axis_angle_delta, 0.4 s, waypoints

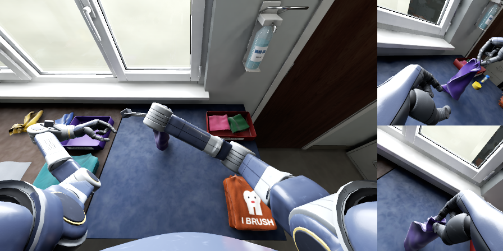R 477 145 256, 5 20 -98, 100 0 5, 0, tips 16 40 123, 17 56 124, 7 45 63, -10 43 56, -22 42 51. L 438 370 211, -28 -83 -48, -95 32 0, 19, tips 15 -23 124, 15 -71 126, 6 -43 74, -10 -40 66, -21 -39 60. Base. Head 0 54. Camera 107 2 754, 58 0 -81, 0 -100 0

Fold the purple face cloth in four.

right position: 0.1 -3.8 5.1; rotation: 0.73 -0.68 -0.01 1.4; thumb: 0.5 3.6 -2.1; index: 0.7 -3.5 -2.2; middle: 0.0 0.0 0.0; ring: 0.0 0.0 0.0; little: 0.0 0.0 0.0
left position: -0.8 -2.1 -0.4; rotation: -0.80 0.46 0.39 1.3; thumb: 0.0 0.0 0.0; index: 0.1 0.0 0.0; middle: 0.0 0.0 0.0; ring: 0.0 0.0 0.0; little: 0.0 0.0 -0.1
base: 0.0 0.0 0.0
